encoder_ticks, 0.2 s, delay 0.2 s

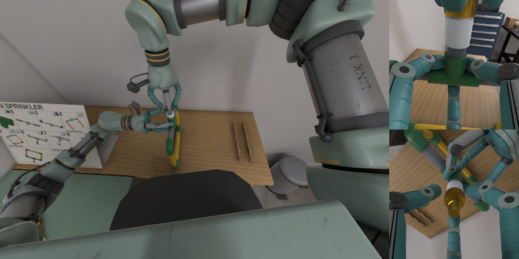R joints 118 6 -105 90 -88 94 -141, 447 44 291, -3 1 -100, 98 18 -3, 39, tips 0 -28 147, 23 14 146, -24 14 146. L joints 38 42 -46 100 -61 63 -151, 449 46 202, -7 -100 -3, -83 4 56, 29, tips 0 22 146, 20 -8 146, -20 -12 145. Torso joints 377. Base. Head -7 53. Camera 100 -7 603, 60 -7 -80, -12 -99 0
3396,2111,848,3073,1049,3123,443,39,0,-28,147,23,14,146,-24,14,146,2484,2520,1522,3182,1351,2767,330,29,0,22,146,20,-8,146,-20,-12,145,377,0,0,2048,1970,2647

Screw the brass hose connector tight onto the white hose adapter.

3391,2109,848,3067,1048,3124,328,39,0,-28,146,24,14,146,-24,13,146,2484,2521,1521,3182,1350,2767,332,14,-1,-11,125,-21,11,113,20,13,111,377,0,0,2048,1969,2647
